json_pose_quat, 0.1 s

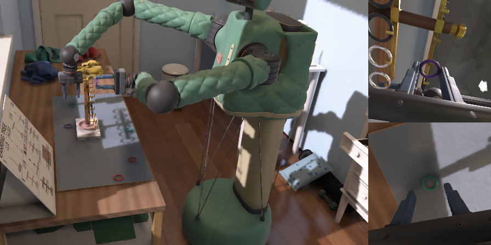R 854 -215 65, 0 0 -100, -100 1 0, 52. L 743 -29 212, 100 -3 0, 0 0 100, 36. Base. Camera 933 1677 973, -30 -82 -49, -95 30 8
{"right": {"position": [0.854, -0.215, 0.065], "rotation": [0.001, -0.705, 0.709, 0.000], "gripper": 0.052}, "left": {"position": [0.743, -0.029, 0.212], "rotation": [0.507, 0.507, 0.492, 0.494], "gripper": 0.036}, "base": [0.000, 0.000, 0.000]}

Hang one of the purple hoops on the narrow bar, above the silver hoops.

{"right": {"position": [0.854, -0.214, 0.066], "rotation": [0.002, -0.705, 0.709, -0.001]}, "left": {"position": [0.743, -0.027, 0.213], "gripper": 0.000}}
